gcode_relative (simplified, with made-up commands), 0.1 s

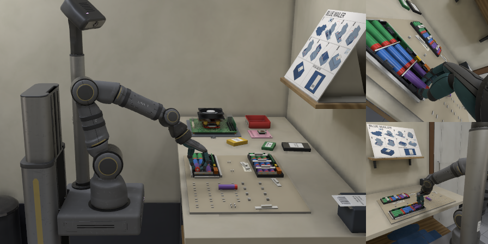R 379 62 42, 0 -5 -100, 100 -3 0, 13, tips 12 26 104, 20 52 106, 5 52 104. Base. Camera 264 -1561 668, 3 96 -27, 100 -3 1

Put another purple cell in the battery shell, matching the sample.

G91 G1 X0.1 Y-0.2 Z-1.7 A0.5 B-0.1 C0.1 S0.6
